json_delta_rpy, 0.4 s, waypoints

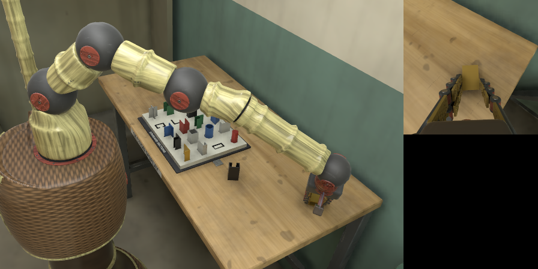R 740 -360 30, 34 36 -87, 73 -68 0, 40. Base. Camera 70 -939 876, 32 72 -61, 93 -37 4

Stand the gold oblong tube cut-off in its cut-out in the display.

{"arm": {"rotation": {"roll": 0.2, "pitch": -0.1, "yaw": -0.8}, "grip": 0.00}, "base": {"forward": 0.1, "left": -0.3, "turn_left": 0.0}}
